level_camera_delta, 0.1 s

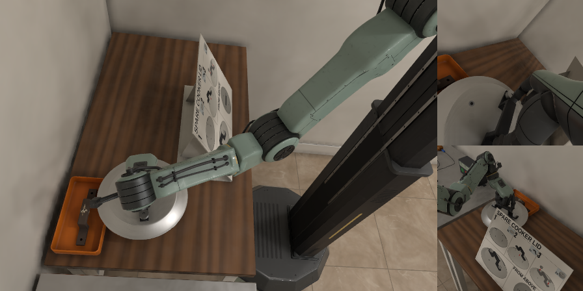R -105 872 422, 10 99 2, -16 0 99, 48, tips 20 10 149, 21 102 150, 8 54 75, -14 51 67. Base. Camera 1862, 11 83 55, 99 -13 0

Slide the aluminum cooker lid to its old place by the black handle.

R478495538500513501485t503547490i504454489m500500500r500500500 B500500500
